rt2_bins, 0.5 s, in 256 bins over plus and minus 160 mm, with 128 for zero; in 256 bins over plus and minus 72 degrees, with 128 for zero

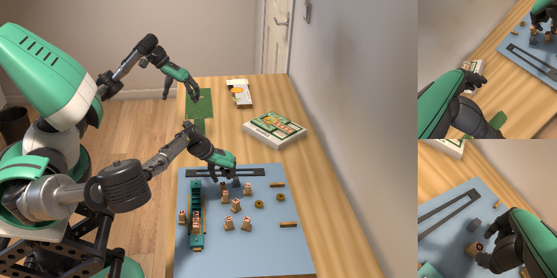R 568 26 88, 0 1 -100, 97 24 0, 15, tips 15 25 125, 16 68 125, 6 43 74, -10 40 66, -21 39 59. L 434 316 230, 1 0 -100, -97 25 0, 96, tips 15 12 123, 21 -106 124, 4 -106 125, -13 -107 122, -28 -104 102. Base. Camera 511 -934 899, 2 83 -56, 100 -4 -3

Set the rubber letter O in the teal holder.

0 129 128 105 128 128 128 212 128 128 128 128 128 128 128 128 128 128 128 128 128 128 128 128 128 128 128 128 128 0 128 128 128 128 128 128 128 128 128 128 128 128 128 128 128 128 128 128
